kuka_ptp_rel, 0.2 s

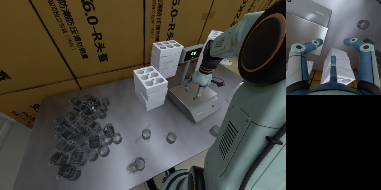R joints 38 8 105 6 60 -127, 334 -261 1062, -1 0 -100, 6 100 0, 62, tips 0 -39 146, 34 19 146, -34 20 147. Torso joints 257. Base. Head -22 47. Camera 48 180 1505, 63 -26 -73, -38 -93 0

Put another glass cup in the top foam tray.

PTP_REL {A1 -7.41, A2 -3.25, A3 4.55, A4 -0.98, A5 -2.16, A6 -1.46}
GRIP(62.6)
